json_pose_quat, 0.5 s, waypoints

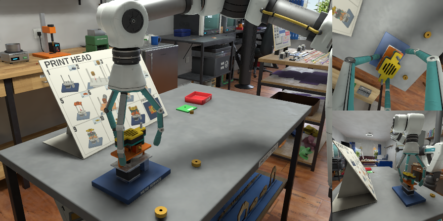R 450 232 93, 1 0 -100, -99 -13 -1, 99, tips 0 -33 200, 58 34 200, -58 33 200. Base. Camera -46 624 415, 65 -68 -34, -72 -69 0
{"arm": {"position": [0.450, 0.232, 0.093], "rotation": [0.002, -0.752, 0.659, -0.003], "gripper": 0.099, "thumb": [0.000, -0.033, 0.200], "index": [0.058, 0.034, 0.200], "middle": [-0.058, 0.033, 0.200]}, "base": [0.000, 0.000, 0.000]}

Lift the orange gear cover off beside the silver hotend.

{"arm": {"position": [0.450, 0.232, 0.089], "rotation": [0.003, -0.752, 0.659, -0.002], "gripper": 0.087, "thumb": [0.000, -0.029, 0.200], "index": [0.052, 0.030, 0.200], "middle": [-0.052, 0.030, 0.200]}}
